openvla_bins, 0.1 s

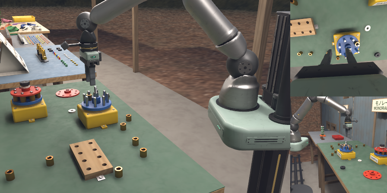R -216 -63 1098, -1 93 35, -45 -32 83, 44. Base. Camera 527, 0 -94 -35

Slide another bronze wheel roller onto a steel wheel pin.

134 136 113 126 136 130 102 128 128 128
